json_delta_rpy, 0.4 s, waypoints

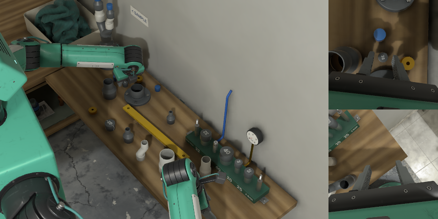R 526 -188 922, 41 -12 -90, -30 -95 -1, 55. L 588 536 788, -1 43 -90, 100 2 0, 40. Base. Camera 49 -854 2190, 31 61 -73, 89 -46 -1

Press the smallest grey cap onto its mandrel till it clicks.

{"right": {"position": {"x": -0.1, "y": -0.3, "z": 0.0}, "rotation": {"roll": 0.1, "pitch": 0.0, "yaw": 0.0}}, "left": {"position": {"x": -0.5, "y": 4.2, "z": -9.3}, "rotation": {"roll": 0.0, "pitch": -0.1, "yaw": -0.1}}, "base": {"forward": 0.0, "left": -0.1, "turn_left": 0.0}}
